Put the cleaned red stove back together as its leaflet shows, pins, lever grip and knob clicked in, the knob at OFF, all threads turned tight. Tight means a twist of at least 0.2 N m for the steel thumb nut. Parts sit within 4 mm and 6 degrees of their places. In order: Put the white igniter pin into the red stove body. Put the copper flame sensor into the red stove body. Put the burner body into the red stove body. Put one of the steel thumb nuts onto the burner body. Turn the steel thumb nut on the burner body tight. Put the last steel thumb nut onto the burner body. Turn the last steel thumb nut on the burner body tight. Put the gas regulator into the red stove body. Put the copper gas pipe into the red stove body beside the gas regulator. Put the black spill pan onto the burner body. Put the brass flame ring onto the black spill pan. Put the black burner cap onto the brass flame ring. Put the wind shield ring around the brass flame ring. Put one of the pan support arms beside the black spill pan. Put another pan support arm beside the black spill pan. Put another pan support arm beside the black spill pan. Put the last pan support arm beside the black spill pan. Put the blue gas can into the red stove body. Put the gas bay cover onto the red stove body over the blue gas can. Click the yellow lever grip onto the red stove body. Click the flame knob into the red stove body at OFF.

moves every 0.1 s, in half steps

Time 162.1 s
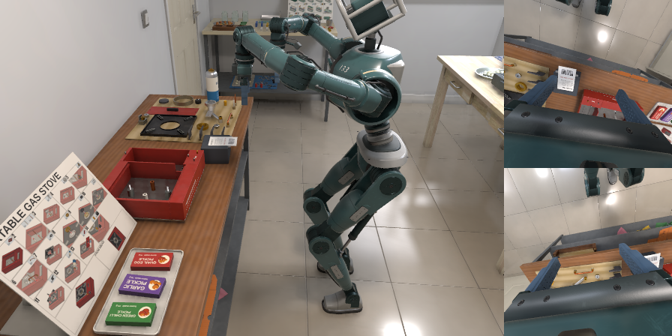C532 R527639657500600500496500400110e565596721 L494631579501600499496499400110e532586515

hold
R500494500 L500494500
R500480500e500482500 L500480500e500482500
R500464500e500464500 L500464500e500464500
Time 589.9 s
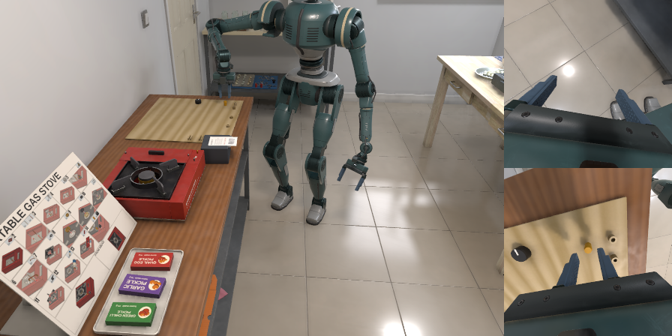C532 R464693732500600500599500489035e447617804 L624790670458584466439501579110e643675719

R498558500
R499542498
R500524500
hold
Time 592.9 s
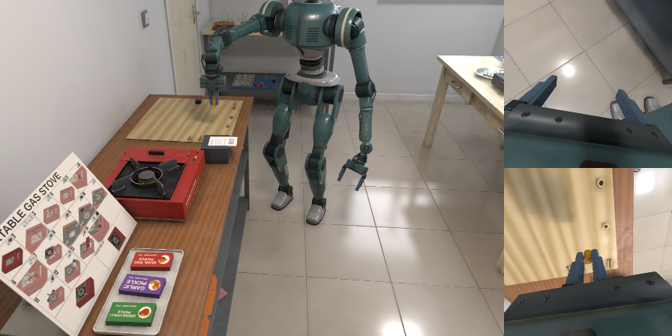C532 R457671663500600500600500492015e461616738 L624790670458584466439501579110e643675719

R500502500500498500500
hold
hold
B501500500
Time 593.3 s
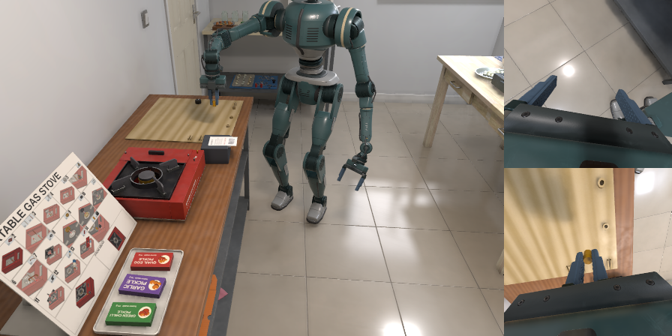C532 R457672663500600500600500493015e461617738 L624790670458584466439501579110e643675719

B504502500
B511506500
B520511500
B529515500
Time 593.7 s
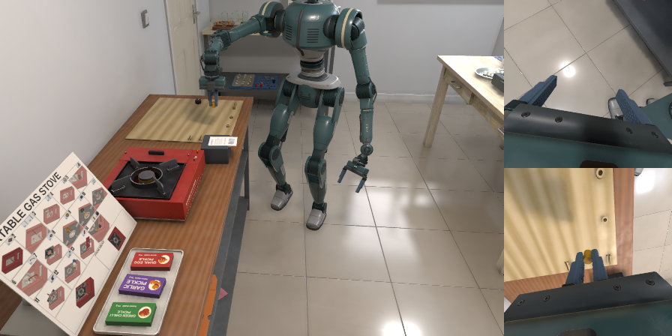C532 R456671657500600500600500493015e461617734 L623789663458584466439501579110e643675715

B536518500
B542522500
R500500500 B548525500
B554528500
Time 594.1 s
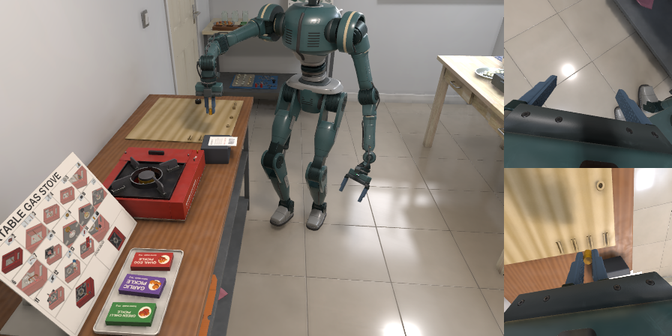C532 R455671636500600500600500493015e459617715 L621790642458584466439501579110e641675695

B558530500
B561531500
B563532500
B563533501
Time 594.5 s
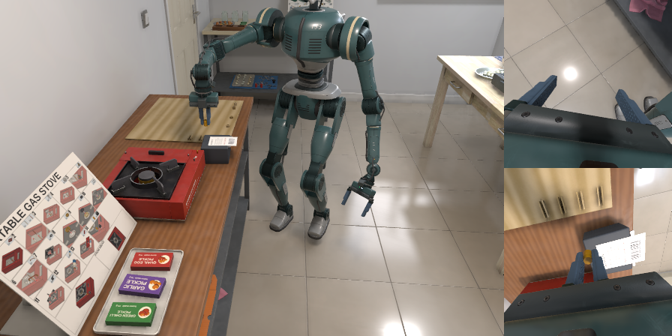C532 R452671607500600500600500493015e457617686 L619790613458584466439501579110e639675667

B563533501
B562532500
B559530500
B556529500
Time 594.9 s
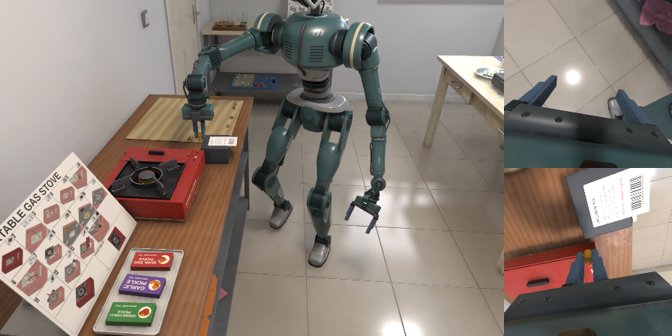C532 R450672578500600500600500493015e455617657 L617790585458585466438501579110e636675638

B551527500
B546524500
B539520500
B532516500
